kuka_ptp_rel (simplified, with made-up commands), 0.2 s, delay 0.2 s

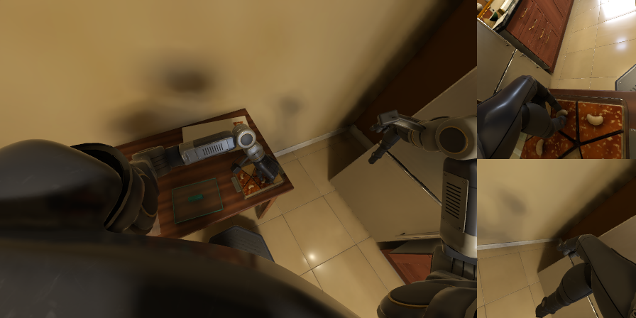R joints 55 58 -54 116 40 -99 32, 491 -260 416, 8 -1 -100, 99 -6 8, 96, tips 15 -12 123, 21 106 124, 4 106 125, -13 107 122, -28 104 102. L joints 40 44 -89 92 73 -69 -54, 375 11 178, 0 1 -100, 17 99 1, 2, tips 16 -35 124, 16 -60 125, 7 -44 66, -10 -42 59, -22 -41 54. Torso joints 684. Base. Head 20 60. Camera 96 22 799, 47 17 -87, 34 -94 0

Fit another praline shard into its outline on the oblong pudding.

L: GRIP(6.8)
L: SET_thumb({thumb_x -0.4, thumb_y 3.3, thumb_z 0.1})
L: SET_index({index_x -0.1, index_y -3.1, index_z 0.1})
